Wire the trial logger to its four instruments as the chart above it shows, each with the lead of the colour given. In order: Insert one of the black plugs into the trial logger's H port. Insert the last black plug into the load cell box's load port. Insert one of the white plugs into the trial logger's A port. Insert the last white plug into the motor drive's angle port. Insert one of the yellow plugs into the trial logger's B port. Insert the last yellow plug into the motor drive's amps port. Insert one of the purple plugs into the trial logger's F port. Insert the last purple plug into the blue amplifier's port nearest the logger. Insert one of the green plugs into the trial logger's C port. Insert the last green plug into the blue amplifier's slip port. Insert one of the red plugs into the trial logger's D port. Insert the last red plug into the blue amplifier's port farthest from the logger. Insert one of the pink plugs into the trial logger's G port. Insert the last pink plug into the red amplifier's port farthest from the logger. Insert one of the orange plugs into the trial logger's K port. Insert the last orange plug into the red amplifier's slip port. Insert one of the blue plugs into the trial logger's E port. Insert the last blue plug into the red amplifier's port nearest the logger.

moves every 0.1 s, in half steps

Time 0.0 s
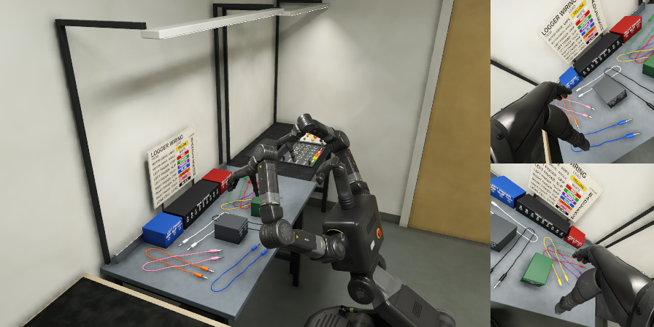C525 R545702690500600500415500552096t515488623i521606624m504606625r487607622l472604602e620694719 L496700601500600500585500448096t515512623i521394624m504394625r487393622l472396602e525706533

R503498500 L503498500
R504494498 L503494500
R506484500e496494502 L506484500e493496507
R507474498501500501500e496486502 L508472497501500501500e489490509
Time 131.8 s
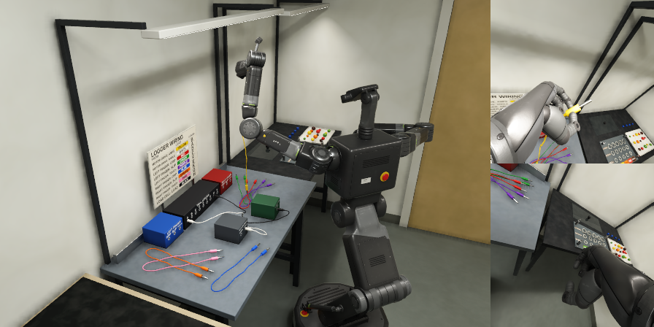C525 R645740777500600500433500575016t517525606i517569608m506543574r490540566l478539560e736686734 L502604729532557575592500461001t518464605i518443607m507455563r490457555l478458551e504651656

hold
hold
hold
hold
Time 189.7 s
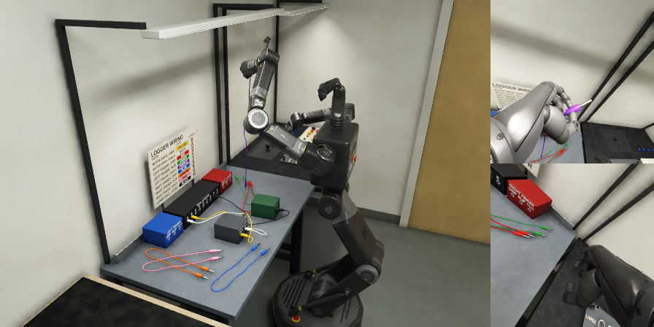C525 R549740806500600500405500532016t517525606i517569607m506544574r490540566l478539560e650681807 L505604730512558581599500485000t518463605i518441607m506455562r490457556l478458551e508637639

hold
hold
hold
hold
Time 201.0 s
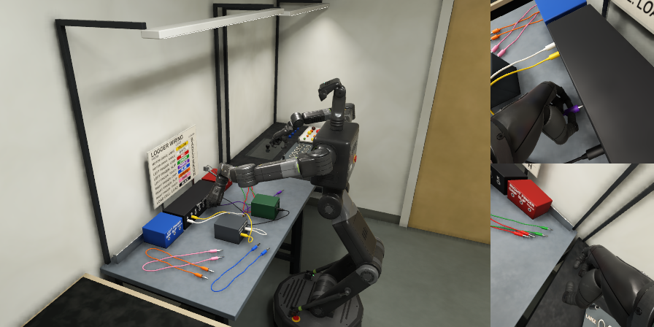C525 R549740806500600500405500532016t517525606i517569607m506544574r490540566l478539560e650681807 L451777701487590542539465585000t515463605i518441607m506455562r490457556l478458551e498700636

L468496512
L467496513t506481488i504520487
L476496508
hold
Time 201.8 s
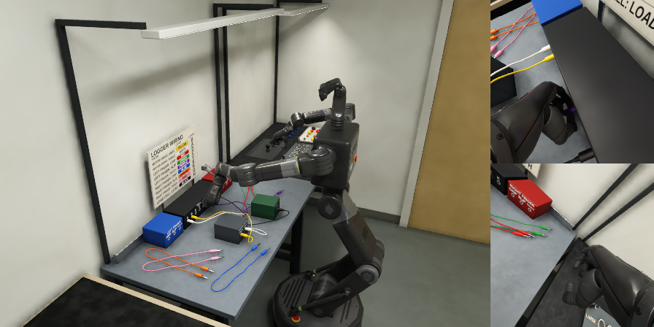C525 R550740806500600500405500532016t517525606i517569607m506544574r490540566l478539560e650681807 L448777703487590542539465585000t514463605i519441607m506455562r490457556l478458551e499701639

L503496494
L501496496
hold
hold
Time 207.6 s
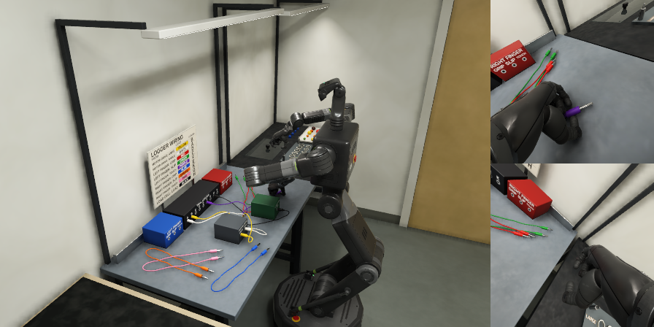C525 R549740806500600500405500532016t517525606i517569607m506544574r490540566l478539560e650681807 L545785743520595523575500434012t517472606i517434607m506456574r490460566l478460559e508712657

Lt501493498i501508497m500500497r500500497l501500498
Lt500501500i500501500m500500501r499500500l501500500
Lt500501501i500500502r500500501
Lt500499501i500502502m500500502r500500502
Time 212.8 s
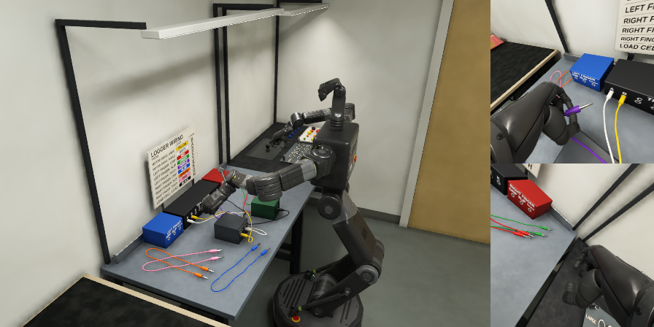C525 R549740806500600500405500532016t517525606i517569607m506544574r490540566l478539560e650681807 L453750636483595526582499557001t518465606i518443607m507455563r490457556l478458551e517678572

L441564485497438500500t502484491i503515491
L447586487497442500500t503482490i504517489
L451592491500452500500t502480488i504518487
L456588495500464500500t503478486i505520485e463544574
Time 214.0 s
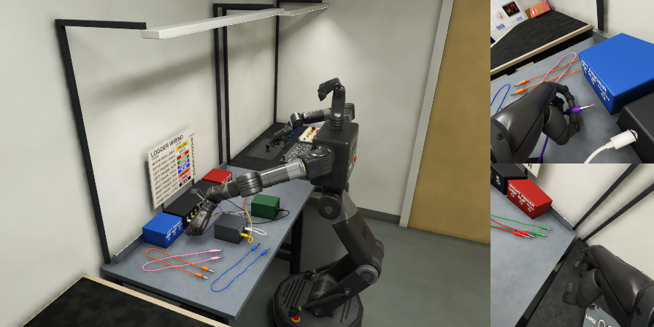C525 R549740806500600500405500532016t517525606i517569607m506544574r490540566l478539560e650681807 L432778635472595513542500591002t518465606i523443608m507454561r490456555l478458550e501692601

Lt502490495m500500501l500500501
hold
hold
L493498502500492497500
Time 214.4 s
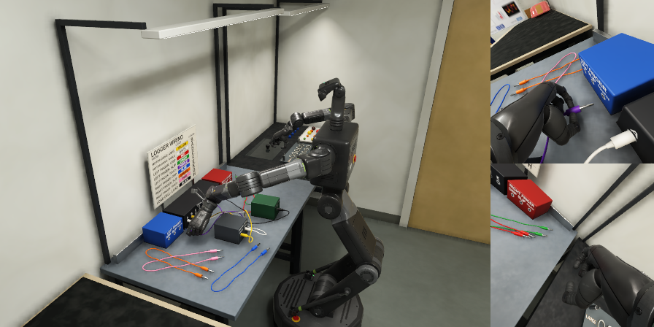C525 R549740806500600500405500532016t517525606i517569607m506544574r490540566l478539560e650681807 L432778635472595513542500591002t518466606i520443607m507454562r490456555l477457551e501692601

L485496505497486494500
L481496510495484493500
L482494508497486494500
L486496506498490496500
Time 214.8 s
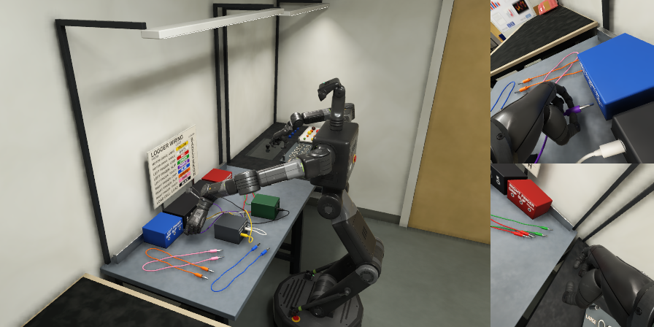C525 R549740806500600500405500532016t517525606i517569607m506544574r490540566l478539560e650681807 L429778636475597508533500594002t518466606i520443607m507454562r490456555l477457551e499694608

L488498505
L486498506
L488498505
L492498503
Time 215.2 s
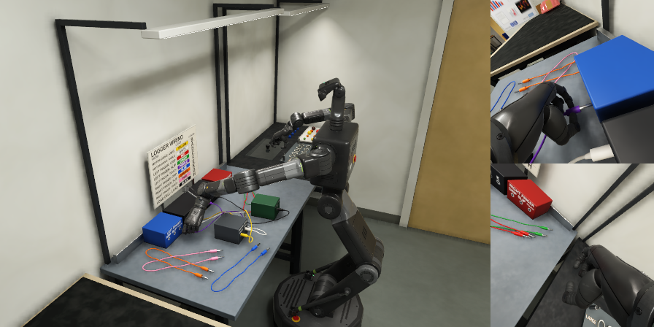C525 R549740806500600500405500532016t517525606i517569607m506544574r490540566l478539560e650681807 L426777638476597508531500595002t518466606i520443607m507454562r490456555l477457551e498695612

hold
hold
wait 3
L503500497
hold
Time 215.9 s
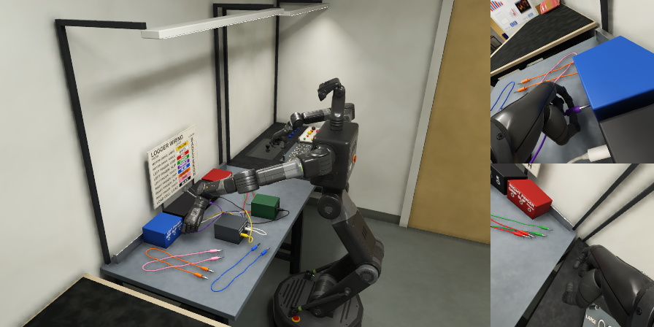C525 R549740806500600500405500532016t517525606i517569607m506544574r490540566l478539560e650681807 L426777638476597508531500595002t518466606i520443607m507454562r490456555l477457551e498695612

hold
hold
L497498500
L492498503
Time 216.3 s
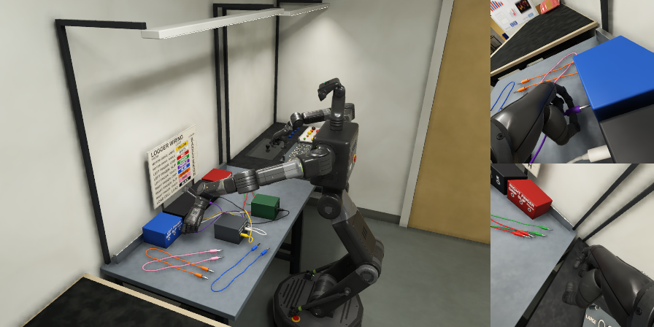C525 R549740806500600500405500532016t517525606i517569607m506544574r490540566l478539560e650681807 L426778638476597508531500595002t518466606i520443607m507454562r490456555l477457551e498695612

L488498505
L488498505
L490498505t503488494i500511494r500500501l501501500
L492498503t504486492i501513492
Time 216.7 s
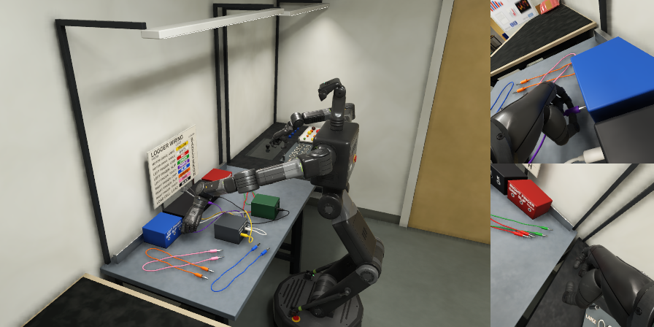C525 R549740806500600500405500532016t517525606i517569607m506544574r490540566l478539560e650681807 L424778638476597508531500595002t517465606i519443607m507454562r490456555l478458551e498696615

Lt505484491i503514491
Lt505481489i504516489
Lt505479488i504518488
L492498503t506477486i505520486
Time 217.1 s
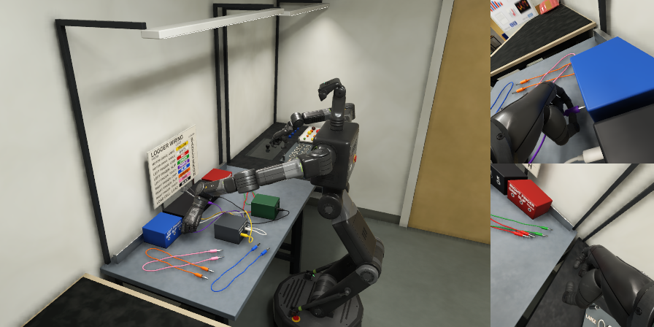C525 R549740806500600500405500532016t517525606i517569607m506544574r490540566l478539560e650681807 L424778639476597508531500595001t517465605i519443607m507454562r490456556l478458551e498696615

L486496504
L481496507
L478496507
L472496513
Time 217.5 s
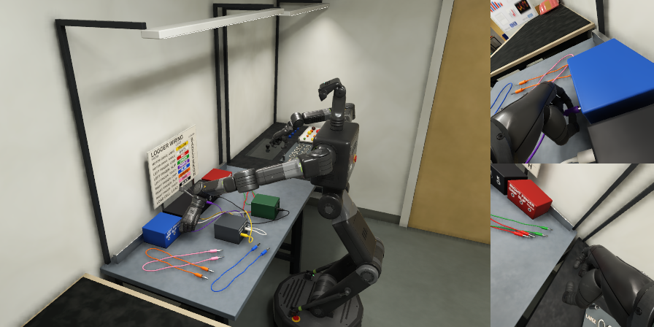C525 R550740806500600500405500532016t517525606i517569607m506544574r490540566l478539560e650681807 L422777639476597507531500595001t516465605i519443607m507454562r490456556l478458551e498697617

L467496513
L470498513t504478486
hold
hold
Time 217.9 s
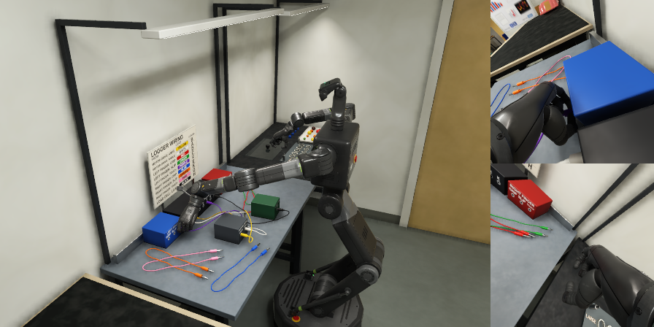C525 R550740806500600500405500532016t517525606i517569607m506544574r490540566l478539560e650681807 L419777641476597507531500595001t514464605i519443607m507454562r490456556l478458551e498698622

hold
hold
L496498502
L504498498e498486487
L504498498
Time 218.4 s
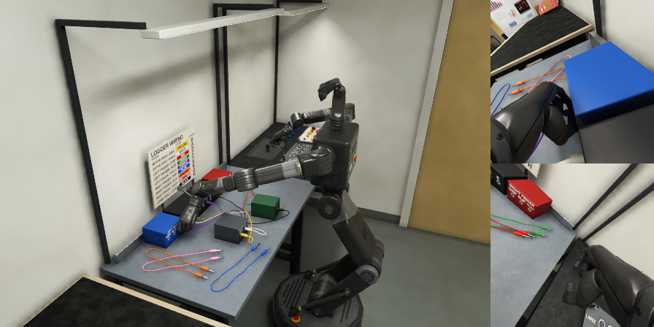C525 R549740806500600500405500532016t517525606i517569607m506544574r490540566l478539560e650681807 L419777641475597508531500595001t515464605i518443607m507454562r490456556l478458551e497697621

L503498500
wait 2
Lt502489494i502512494
Lt499500500i500501500
L503498500t500501500i500499500
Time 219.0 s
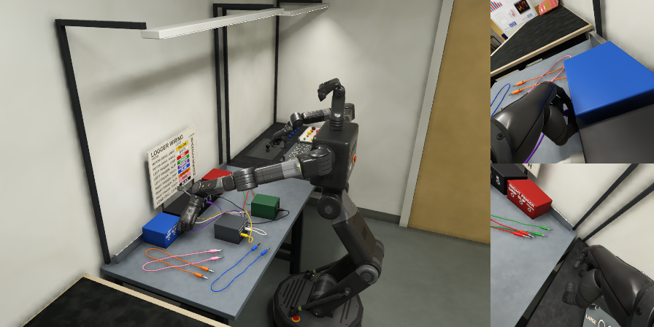C525 R549740806500600500405500532016t517525606i517569607m506544574r490540566l478539560e650681807 L419777641476597508531500595001t515465606i518442608m507454562r490456556l478458551e497696620

Lt500502500
Lt500503500i500499499
Lt500503500i500498499
Lt501506501i499493499m500501504r500502503l500501503
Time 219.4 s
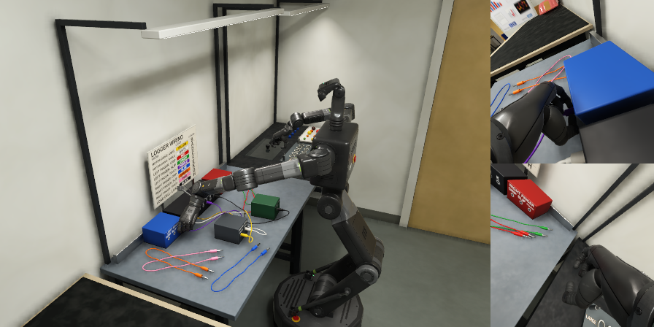C525 R549740806500600500405500532016t517525606i517569607m506544574r490540566l478539560e650681807 L420777641476597508531500595006t515468606i518440608m507454562r490456556l478458551e497696620

Lt502504501i499493500m500501506r500501503
Li499496500r500502506l501502506
Lm500500506r500501503
L500492497t501500500m500500505l500500503
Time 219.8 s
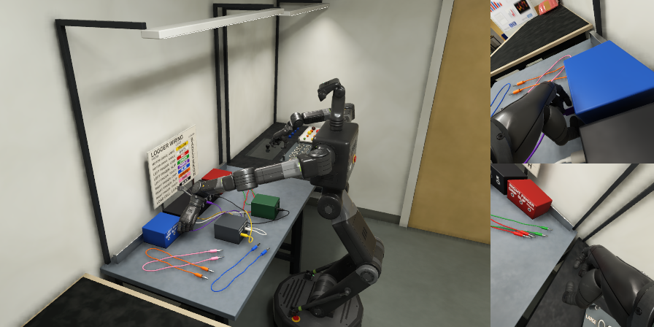C525 R549740806500600500405500532016t517525606i517569607m506544574r490540566l478539560e650681807 L420777641476597508531500595012t517472607i517434607m507455569r490459561l478461556e497696620

L503486497m500501505r500500502l500500502
L507472495
L510460495m500501502r500500502l501500502
L511444494t500503500i500497500r500500502
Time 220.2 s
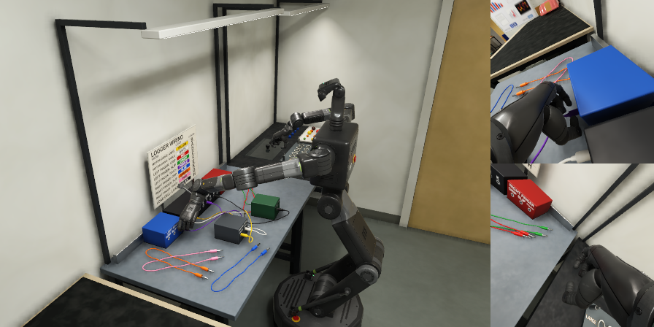C525 R549740806500600500405500532016t517525606i517569607m506544574r490540566l478539560e650681807 L421774641476597508531500595012t517472607i517434607m507456573r490459563l478461558e497693617

L515432492l501500501
L517430493r500500502
L515438495r500501501e503460473
L512452495r500501501
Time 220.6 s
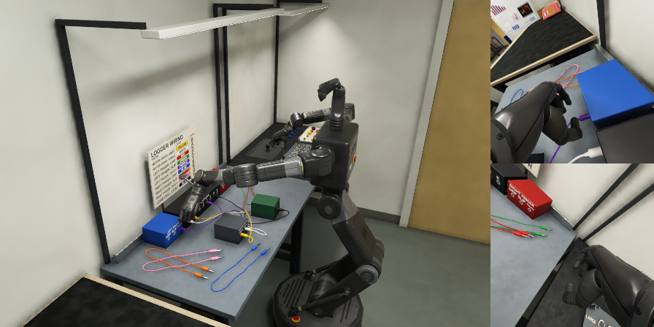C525 R549740806500600500405500532016t517525606i517569607m506544574r490540566l478539560e650681807 L424759640476597508531500595016t517475607i517431607m507457574r490459565l479461559e497685610

L508466494
L506480497
hold
hold
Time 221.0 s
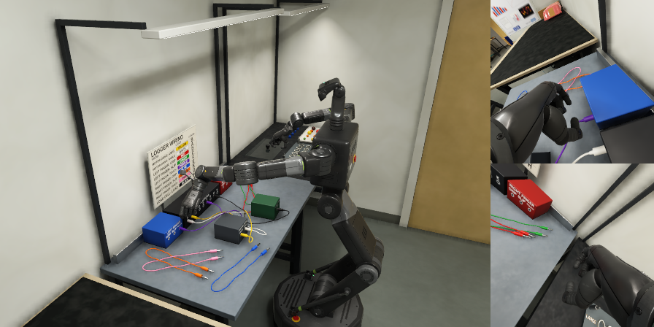C525 R549740806500600500405500532016t517525606i517569607m506544574r490540566l478539560e650681807 L425755639476597508531500595016t517475607i517431607m507457574r490460566l479461559e498683608

hold
B500500497
B498498489
B496496478
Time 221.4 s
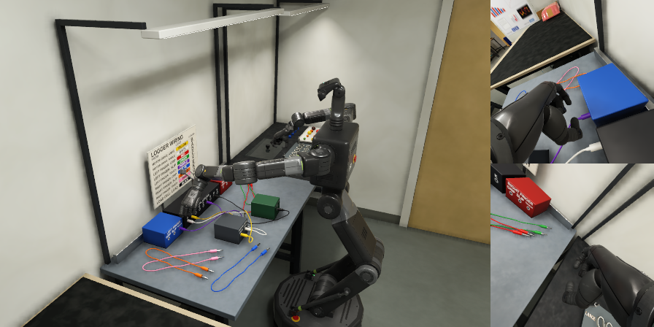C525 R552740807500600500406500534016t517525606i517569607m506544574r490540566l478539560e652681806 L424755643476597508533500594016t517475607i517431607m507457574r490460566l479461559e497683609

B495494467
B493492456
B491491447
B490490439
